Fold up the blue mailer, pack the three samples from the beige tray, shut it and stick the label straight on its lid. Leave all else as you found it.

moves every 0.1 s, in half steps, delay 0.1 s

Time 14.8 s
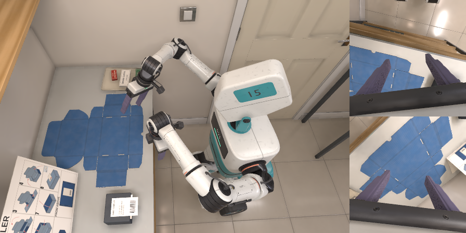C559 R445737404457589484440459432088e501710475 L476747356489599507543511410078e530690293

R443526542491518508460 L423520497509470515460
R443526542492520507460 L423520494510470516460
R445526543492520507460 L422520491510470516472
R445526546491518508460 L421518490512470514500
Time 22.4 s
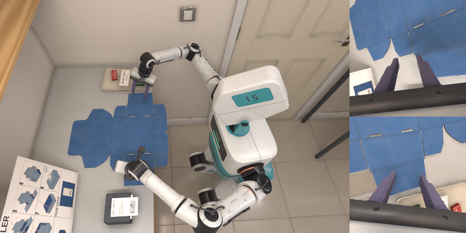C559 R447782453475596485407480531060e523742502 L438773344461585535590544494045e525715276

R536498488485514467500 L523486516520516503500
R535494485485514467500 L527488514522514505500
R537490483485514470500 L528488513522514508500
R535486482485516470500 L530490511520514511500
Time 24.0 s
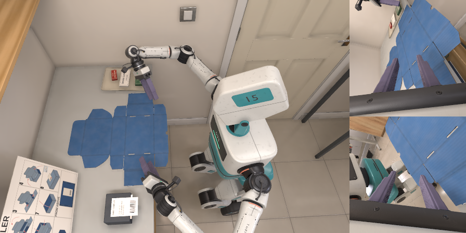C559 R471764436541567438457574552060e513740496 L465766350461538583557581490045e550746246

R499460479484514469500 L532502495508512522500
R498460480485516470500 L532502495507512523500e530532491
R495460481485516470500 L532502495507512523500e529528493
R488460483485514470500 L531502494507510523500
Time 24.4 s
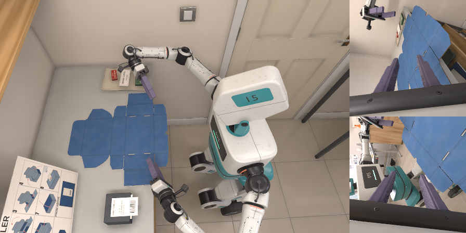C559 R471755431547548426482587546060e511741494 L472767349462526589541591491045e558754243

R481460485484514469500 L531504494507510523500
R474460487484516469500 L532504495507512523500
R469462491485516470500 L532504495507512523500
R462464493485514470500 L532506495507512523500
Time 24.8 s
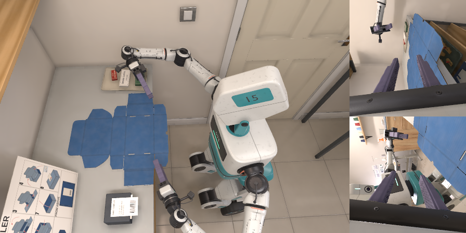C559 R467746428547528416508593536060e509742492 L479767347465515592523597493045e565761242

R457464496484514472500 L532512495507510523500e526544506
R457466496484514472500 L527528496507508521500e525554510
R461468497486514473500 L524542496505508517500e522566518
R458468497487514472500 L515556497504506511500e520576526
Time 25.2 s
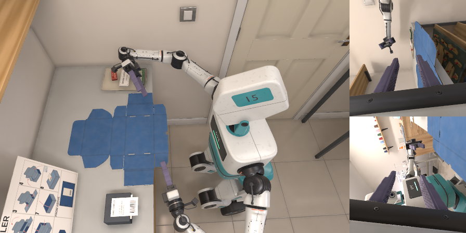C559 R457737427541506409535591521060e504744488 L487772346471504596504600497045e572774244

R456464498485516470500 L506570499e519580533
R453464498485516470500 L502576501e520578539
R452466500484516472500 L502576501e521576545
R467476499488510480500 L500554500e514552534
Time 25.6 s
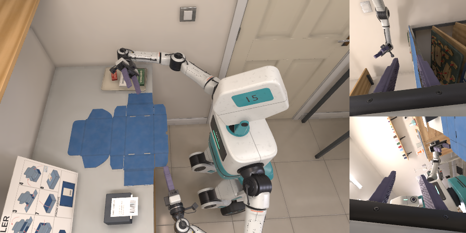C559 R449730426531490405554584509060e502745486 L488785346472501596501600499045e575787250

R487490500495504491500 L500522500e504520514
Le499502502
hold
hold
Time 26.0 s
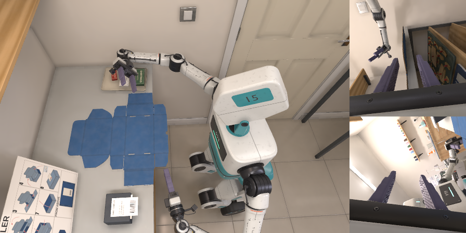C559 R444727426525482405562578502060e502746486 L488792346472502596501600499045e577794254

hold
hold
L499498502
hold
hold
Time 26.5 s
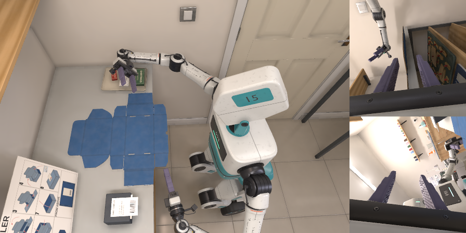C559 R444727426525482405562578502060e502746486 L488791346472502596501600498045e577794254

L492492527502502501500e484522520
L481486552503502503500e469544542
L482490560e469544545
L490496561e472528534
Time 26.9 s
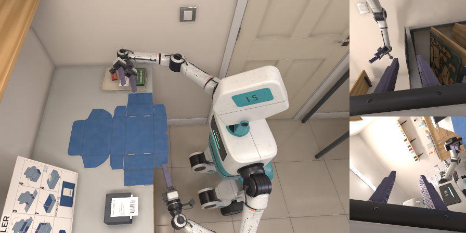C559 R444727426525482405562578502060e502746486 L486790353473500596500600500045e573799259

L493500563
L491500562
L491500562
L492500561
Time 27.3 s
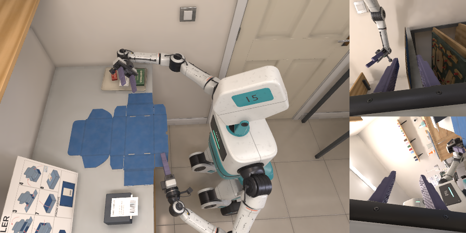C559 R444727426525482405562578502060e502746486 L483789369473500596500600500045e565804267

L492500561
L492502558
L497500536
L500500510
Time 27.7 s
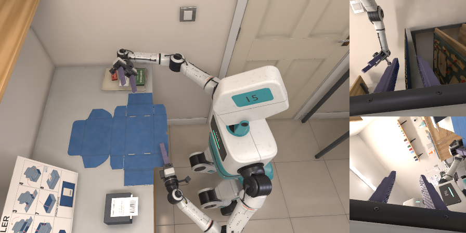C559 R444727426525482405562578502060e502746486 L482789380473500596500600500045e560806272

hold
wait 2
L500500500
L500502500
hold
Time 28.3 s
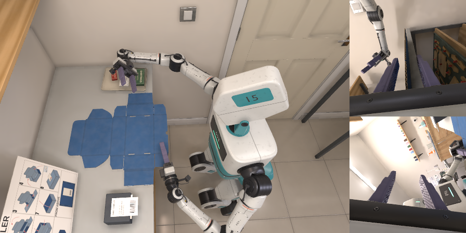C559 R444727426525482405562578502060e502746486 L482790380473500596500600500045e559806272

hold
hold
L500500500500500500460
L500500500500500500460
L500500500500500500460
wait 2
L500500500500500500470
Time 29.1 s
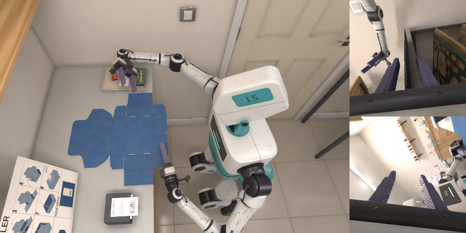C559 R444727426525482405562578502060e502746486 L482790380473500596500600500020e559806272

hold
hold
hold
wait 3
L503482493499500494500
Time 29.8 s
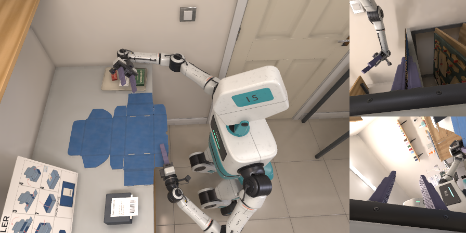C559 R444727426525482405562578502060e502746486 L482789380473500596499600500003e559806272

L509442482500500484500
L514410476502500478500
L518402474502502478500e476434447
L518402474502502478500
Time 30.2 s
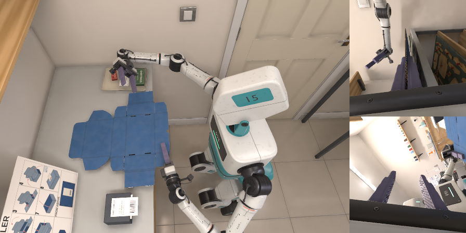C559 R444727426525482405562578502060e502746486 L484776376473503596512599500003e556799265

L516404474503500477500
L516404474503500477500
L516402474503500477500
L516404474503500477500
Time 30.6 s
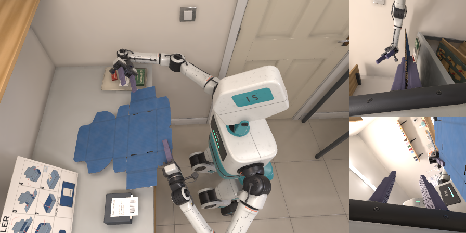C559 R444727426525482405562578502060e502746486 L489751370474507596532595501003e550780254

L516404474503500477500
L513402474504500475500
L511404473503500474500
L511404473503500474500
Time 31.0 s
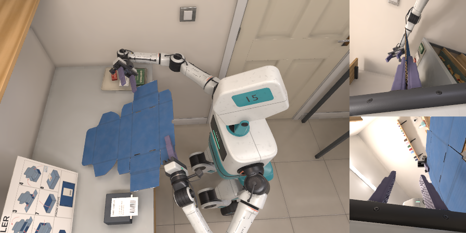C559 R444727426525482405562578502060e502746486 L492733365476510597547588502003e547770251

L513402474503500474500
L511426480502500481500e491448495
L505466491
hold
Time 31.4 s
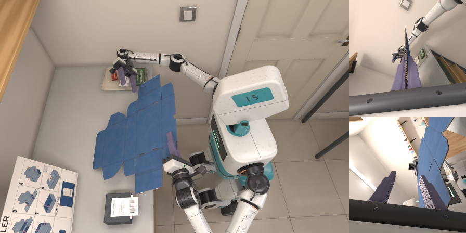C559 R444727426525482405562578502060e502746486 L494715360478513597561579503003e543756250

hold
L500500500
R500522500
R498558499502500501500
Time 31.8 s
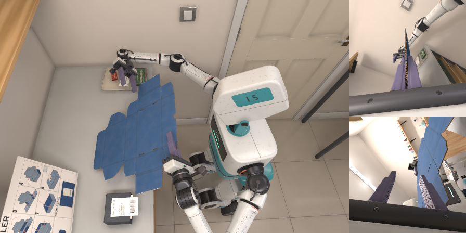C559 R444728426525482405562578502060e502746486 L494715360478513597561579503003e544756250

R497584500
R500592500
R502580488502500501500e495522496
R501558467
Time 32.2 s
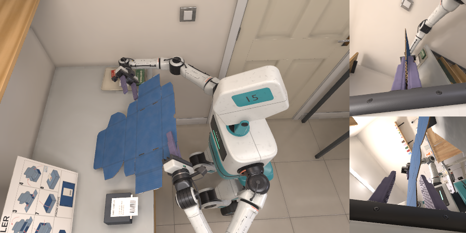C559 R444748425525483405562579502060e502753485 L494715360478513597561579503003e544756250

R503534448
R503516438
R503502436
R504498434
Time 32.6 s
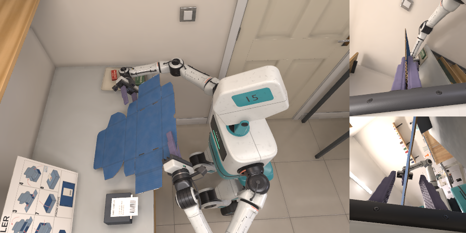C559 R445752414526483405561579503060e502754485 L494715360478513597561579503003e544756250

R503500436
R503500436
R503500436
R503500436e486494486
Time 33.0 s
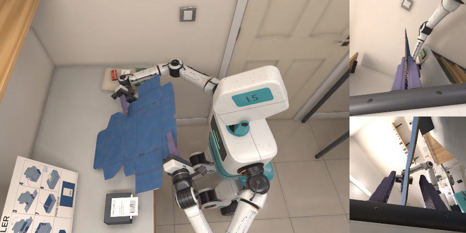C559 R445752400526483405561579503060e501755484 L494715360478513597561579503003e544756250

R503500451e492494491
R502498478
hold
hold
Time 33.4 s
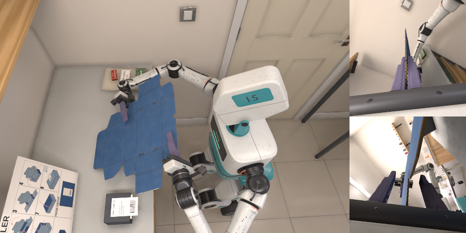C559 R446752391525483405561579503060e499754482 L494715360478513597561579503003e544756250

R500500500
R500500500500500500460
R500500500500500500460
R500500500500500500460
R500500500500500500460
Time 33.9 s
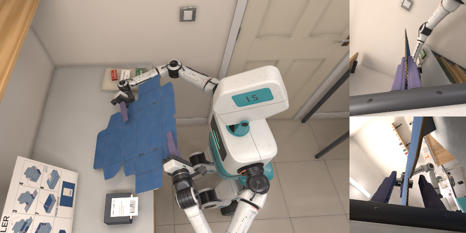C559 R446752391525483405561579503034e499754482 L494715360478513597561579503003e544756250

R500500500500500500466
hold
hold
hold
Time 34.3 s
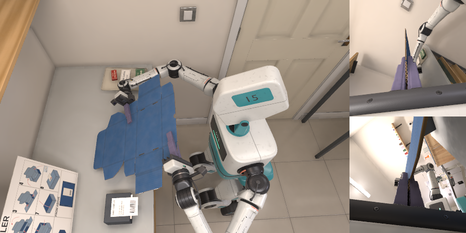C559 R446752391525484405561579503003e499754482 L494715360478513597561579503003e544756250

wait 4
R496504499501500508500 L500508500501498496500
R490510500500500523500 L497522500500500490500
R484514500499500533500 L496532499500500487500
R484516500498500537500 L496534502500500484500
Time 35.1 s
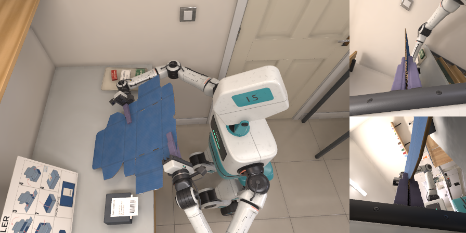C559 R445753391527486405555584503003e497755480 L494717360479513597564577504003e544757250

R486514502498500537500 L496534502499500482500
R488514503498500537500 L496534502499500482500
R489514501498500537500 L496536502501500480500
R490512502498500537500 L496536502501500480500
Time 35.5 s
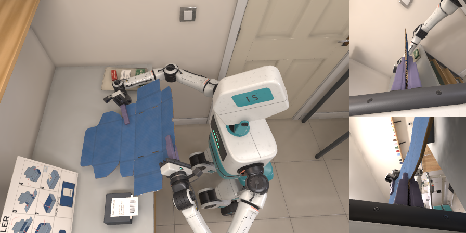C559 R442756392530492405530595501003e494755475 L493725360480515597572569504003e546760250

R490510502497500539500 L495534503501500480500
R492512504497500539500 L495536503499500479500
R492512504498500537500 L493536505499500479500
R493512505498500537500 L495536506499500482500
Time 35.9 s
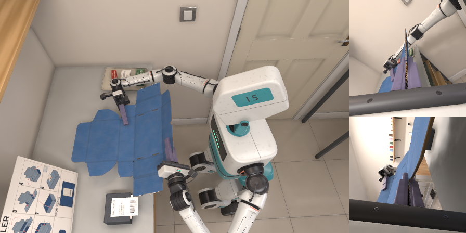C559 R439759392531500405500600499003e492755471 L491734361483517597582557504003e546763250

R495510506497500539500 L495536506499500482500
R498510506497500539500 L495534506499500482500
R497512507498500537500 L494536508501498480500
R497512507498500537500 L494536508501498480500
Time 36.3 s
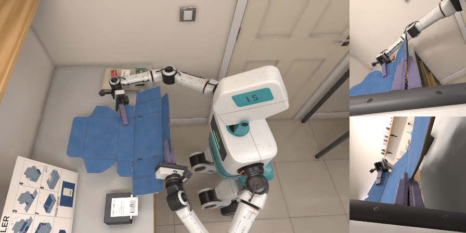C559 R438762394530507405472596498003e492755471 L490741362485519597589545505003e547765250

R499512507498500537500 L492536507499500482500
R501514508498500537500e509492518 L494536508499500482500
R502514510498500537500 L492538509499498482500
R502512510498500537500 L492536509499498482500
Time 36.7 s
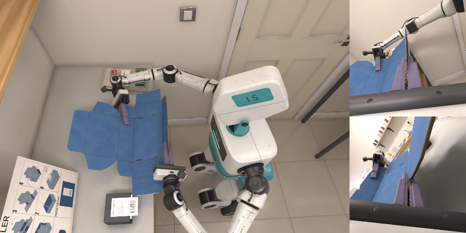C559 R438765395528512405450586497003e493754473 L489748364487520597594534505003e546768251

R502514510500500538500 L492536509502498481500
R504514511498500537500 L491538511501498483500
R506514512498500537500 L493538512499498482500e495508506
R506516512497500539500 L493538512501498480500e495506506
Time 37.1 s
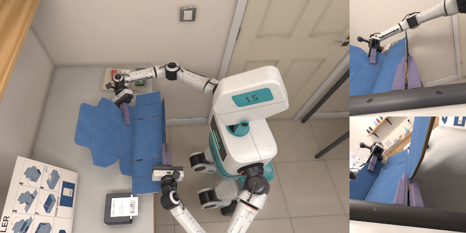C559 R438768398523518405428569496003e496754478 L487757366490520597597522506003e545771253

R506516512498500537500 L491538511502498481500e492508509
R506516515498500537500 L490536512501498483500
R507518516498500537500 L492536514501498483500
R509518515497500536500 L492538514499498482500
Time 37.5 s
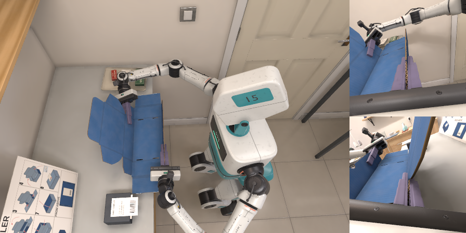C559 R440771401518523404411546495003e501755484 L485765369492521598599509506003e544773255

R509518515497500536500 L492538514501498480500
R510520516498500537500 L492538514502498481500
R509520518498500537500 L493538515501498483500
R509520518497498536500 L492538517501498483500
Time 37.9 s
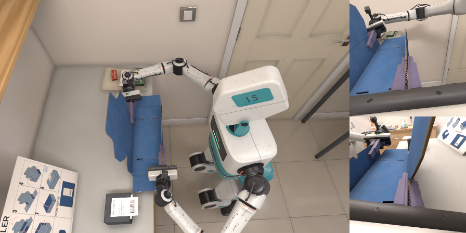C559 R442776404511526404402520494003e507757490 L484774372495521598600495506003e542776258

R507516513497498529500 L493530512501498486500
R505508507499500514500 L496514505
hold
R499502502
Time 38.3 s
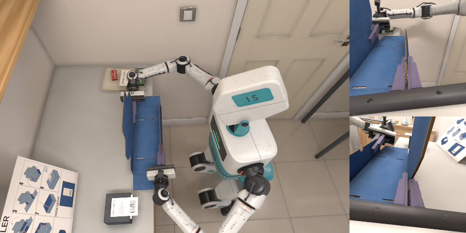C559 R444779407506526404400500494003e511758494 L482779374497521598599487506003e540779260

hold
hold
L500500500
hold
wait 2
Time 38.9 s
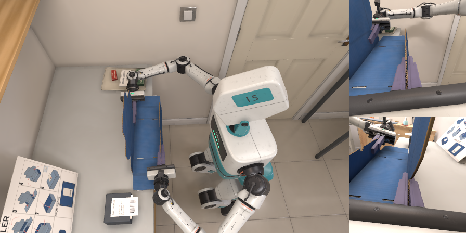C559 R443779407506526404400501494003e511758494 L482779375497521598599487506003e540779260

L498500499500500500528
hold
hold
L500500500
hold
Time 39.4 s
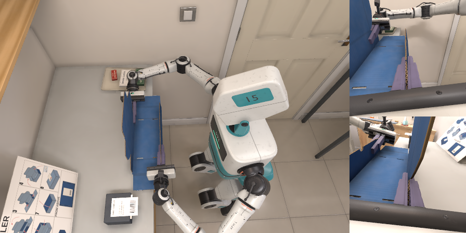C559 R443779407506526404400501494003e511758494 L482779374497521598599487506003e540779260

hold
L500502487497500503500
L506506454493502512500
L509508425489502520500
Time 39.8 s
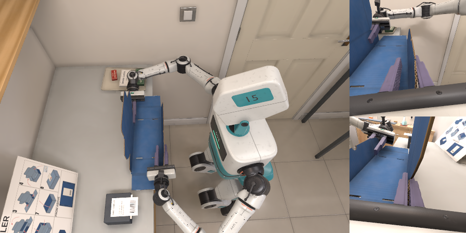C559 R443779407504526403400501496003e512758494 L483780372496522597599489506031e543778258

L507508418489500517500
L503508423490500510500
L499506425489502504500
L494504437490502500500
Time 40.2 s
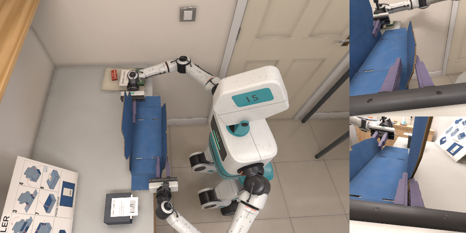C559 R443779407505526403400501495003e512758494 L484781357494528596600500507031e550775252

L491502467488500498500
L484498497487498500500
L472484519488494503500
L467476532489490504500
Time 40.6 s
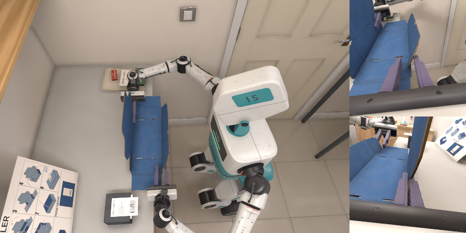C559 R443779407505526404400500495003e512758494 L482781349494537593600500507031e551772250

L471474543490492502500
L478478549494496501500
L489488555498500499500
L503498557503504497500
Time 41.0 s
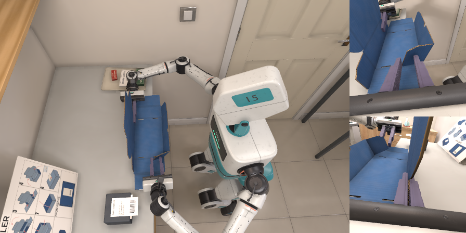C559 R444779407507525404400501493003e511758493 L476776358489543590599503511031e542767254

L515506555507506498500e479510519
L521514550510506498500e492518514
L527522543508504499500
L528524533506502499500
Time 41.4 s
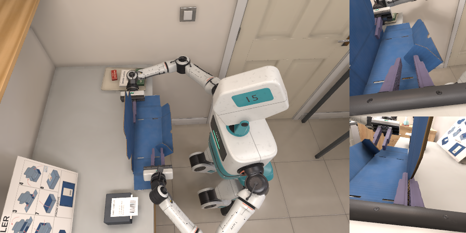C559 R444779407507526404400501493003e511758493 L478777369493539592600501507031e537770259

L519520521
L503510505
L481488485496500499500
L465470464490498500500
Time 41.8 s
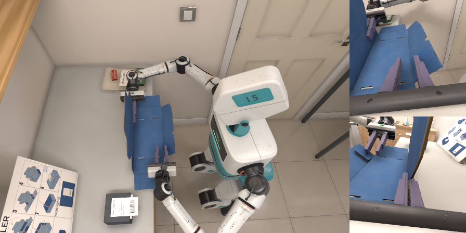C559 R444779407507526404400501493003e511758493 L482781374494537593600500506031e537773259

L460468445488496503500
L467476432485494503500
L485488423485492503500
L497498431489492504500
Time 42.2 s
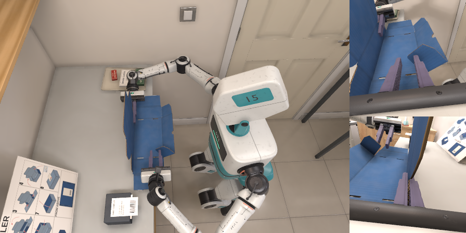C559 R444779407506526404400501494003e511758494 L474775361491547588600502509031e538764256

L499502463
L499500492498500499500
hold
hold
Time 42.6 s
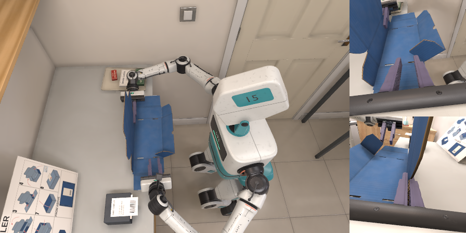C559 R444779407506526404400501494003e511758494 L474775354488550586599503512031e541763254

hold
L495500496496510512470
L489500491490520522500
L488498490487522526500
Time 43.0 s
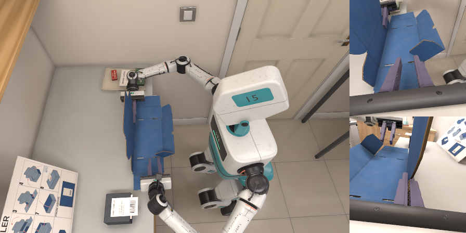C559 R444779407506526404400501494003e511758494 L474775353489550586599507509031e540763254

L489498488487522526500
L487498487487522526500
L487498487487520526500
L488498490487520526500
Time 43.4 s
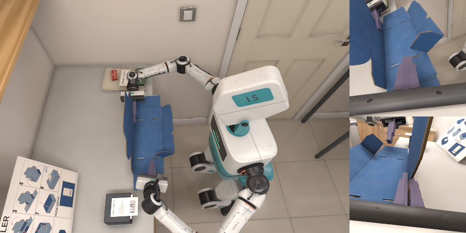C559 R444779407506526404400501494003e511758494 L471774351493557582596527490000e536761257

L487500487487522526500
L487500487486522524500
L486498489486522524500
L486498489487522526500
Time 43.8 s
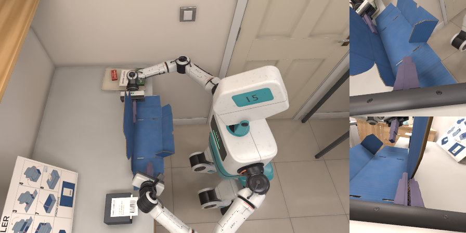C559 R444779407506526404400501494003e511758494 L468774348494565576584544469000e531758260

L487498487487522526500
L487498487487522526500
L486498489487522526500
L486498489487520526500
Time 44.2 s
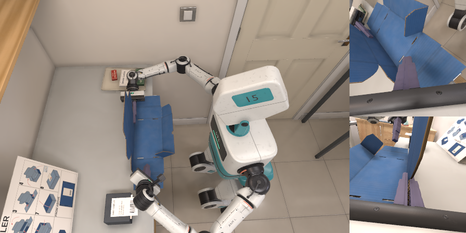C559 R444779407506526404400501494003e511758494 L466774345494570571569554453000e529756262

L486498489487520526500
L484498487487522526500
L484498487487522526500
L486498489487522526500
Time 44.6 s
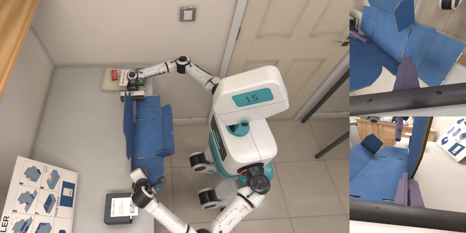C559 R444779407506526404400501494003e511758494 L462773342490576565546561435000e527754264

L486498489487522526500e496482502
L484498487487522526500
L481500485487520526500
L472502487488520524500
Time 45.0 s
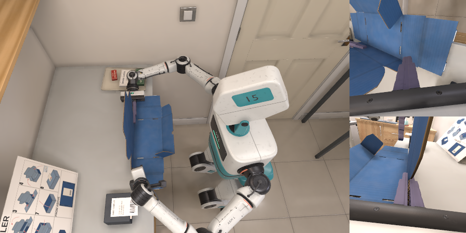C559 R444779407506526404400501494003e511758494 L459773340486579560524561425000e527751264

L460508489488518521500
L438524491493512512500
L423538500
L444542532499500502500
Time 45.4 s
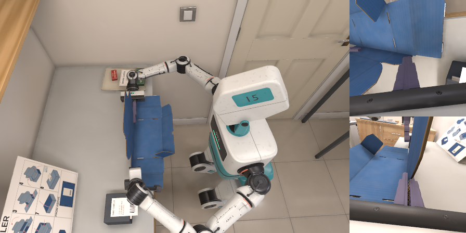C559 R444779407506526404400501494003e511758494 L450775337482581556505557418000e523750268

L481536559499496504500
L529520554501494506500
L562506537499494507500
L570500538500492510500
